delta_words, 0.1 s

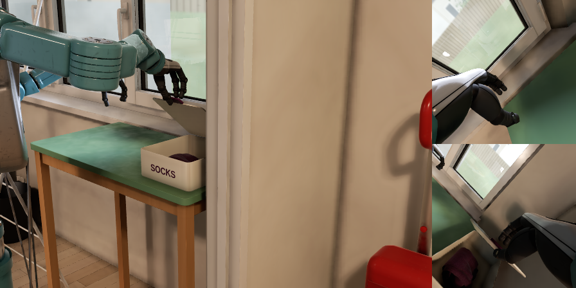R -114 280 1385, 18 94 28, 50 -34 80, 21, tips 15 29 124, 21 65 125, 4 64 125. L -385 406 1933, 7 99 8, -70 11 -71, 60, tips 15 -10 125, 21 -84 126, 4 -85 125. Base. Camera 522, 0 29 96, 100 0 0

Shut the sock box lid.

R left 19 down 37 near 21 tipaway 1 ccw 6 open 2t500498500i500502500m500502500 L right 0 tipaway 0 open 1t500500500i500500500m500500500 B500500500
